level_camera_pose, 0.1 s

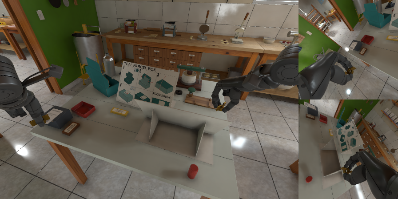R 254 319 367, 0 100 0, -46 0 89, 14, tips 14 30 124, 24 59 125, 5 60 124, -10 43 56, -22 42 51. L -344 321 303, 0 100 -1, 70 0 -72, 14, tips 13 -30 124, 24 -58 126, 6 -59 125, -10 -43 56, -22 -41 51. Base. Camera 665, 0 62 79, 100 0 0
R563580342500600500454500589014t500500500i500500500m500500500r500500500l500500500 L414580326500600499570500428014t500500500i500500500m500500500r500500500l500500500 B500500500

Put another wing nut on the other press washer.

R563580342500600500454500589000t501511497i499495498m500494498l501499501 L414580326500600500570500428000t502486497i498508497m500506497 B488463512
